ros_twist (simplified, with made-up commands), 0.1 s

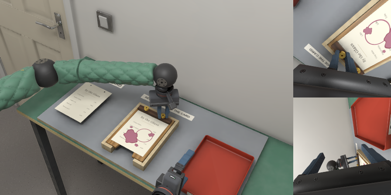R 770 -305 181, 93 34 -16, -15 -5 -99, 110. L 914 -17 78, 0 0 -100, -85 53 0, 18. Base. Camera 331 -679 1026, 43 57 -69, 80 -60 0

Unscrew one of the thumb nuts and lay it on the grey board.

right_twist: {linear: {x: 0.000, y: 0.000, z: 0.000}, angular: {x: 0.00, y: 0.00, z: 0.00}}
right_gripper: {position: 0.110}
left_twist: {linear: {x: -0.009, y: 0.003, z: 0.000}, angular: {x: 0.00, y: 0.00, z: 1.96}}
left_gripper: {position: 0.000}
cmd_vel: {linear: {x: 0.000, y: 0.000}, angular: {z: 0.00}}
